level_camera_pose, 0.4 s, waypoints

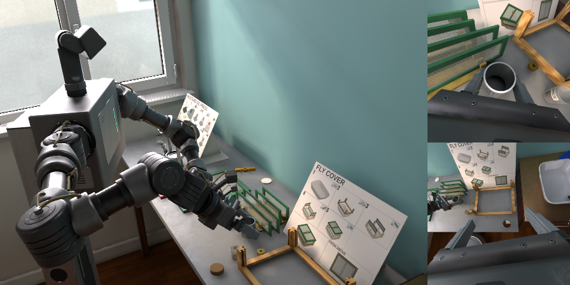R 16 619 875, 54 74 39, 58 0 -82, 110. L 62 958 1340, 74 61 -26, -34 0 -94, 57. Base. Camera 1002, -3 41 91, 100 7 0
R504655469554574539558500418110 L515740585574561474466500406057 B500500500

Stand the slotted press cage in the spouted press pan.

R504655469554575539559500419110 L515732587574561474466500406048
